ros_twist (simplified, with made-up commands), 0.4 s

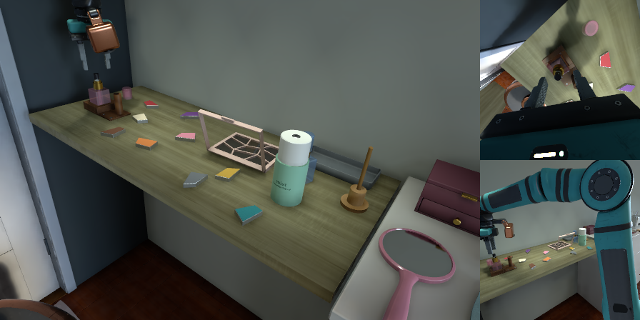R 589 391 136, 0 0 -100, 96 -27 0, 51. Camera 176 -579 409, 64 58 -50, 70 -71 7

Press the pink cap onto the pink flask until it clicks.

twist: {linear: {x: 0.184, y: 0.067, z: -0.078}, angular: {x: 0.00, y: 0.00, z: 0.03}}
gripper: {position: 0.051}
